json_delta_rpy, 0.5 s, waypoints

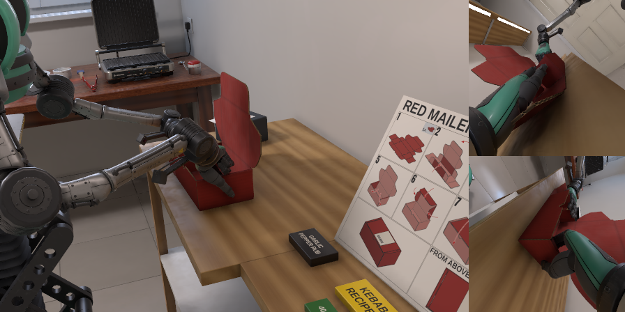R 478 -127 32, 52 -1 -85, -3 100 -3, 7, tips 14 37 122, 23 60 123, 6 58 123, -10 43 54, -22 42 50. L 464 127 -12, 19 -63 -75, -2 76 -64, 29, tips 56 -104 74, 26 -143 97, 4 -153 102, -17 -144 98, -40 -124 84. Base. Camera 199 -1184 543, 25 90 -36, 95 -30 -8

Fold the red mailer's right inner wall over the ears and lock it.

{"right": {"position": {"x": -0.4, "y": -2.2, "z": -17.7}, "rotation": {"roll": -7.7, "pitch": 0.8, "yaw": -0.1}, "grip": 0.00, "thumb": {"thumb_x": 3.2, "thumb_y": 16.7, "thumb_z": -5.2}, "index": {"index_x": 0.0, "index_y": -4.0, "index_z": -1.0}, "middle": {"middle_x": 0.0, "middle_y": -6.1, "middle_z": -2.0}, "ring": {"ring_x": -0.1, "ring_y": -0.8, "ring_z": 1.6}, "little": {"little_x": 0.5, "little_y": 0.0, "little_z": 0.2}}, "left": {"position": {"x": -0.6, "y": -0.3, "z": -9.7}, "rotation": {"roll": 1.5, "pitch": 0.3, "yaw": -0.3}, "grip": 0.28, "thumb": {"thumb_x": 0.4, "thumb_y": 0.1, "thumb_z": 0.6}, "index": {"index_x": 4.8, "index_y": 5.3, "index_z": 5.4}, "middle": {"middle_x": -0.1, "middle_y": 0.0, "middle_z": -0.1}, "ring": {"ring_x": -1.0, "ring_y": 6.3, "ring_z": 6.5}, "little": {"little_x": 0.0, "little_y": 0.3, "little_z": 0.7}}, "base": {"forward": 0.0, "left": -0.1, "turn_left": 0.0}}
